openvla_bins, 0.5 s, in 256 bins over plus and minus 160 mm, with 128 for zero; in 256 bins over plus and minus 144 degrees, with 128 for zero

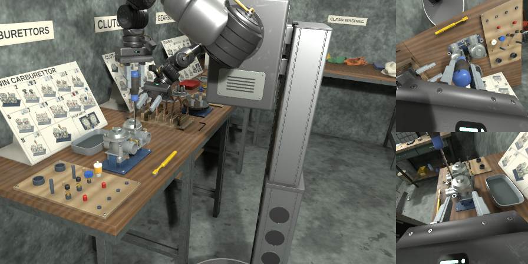R -199 -98 1250, -36 70 -61, -93 -20 32, 48. L -208 -159 1077, -4 93 36, -82 18 -54, 33. Base. Camera 1428, 6 -92 -40

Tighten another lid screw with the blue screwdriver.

128 128 128 128 128 128 110 124 128 128 124 179 150 0 128 128 128
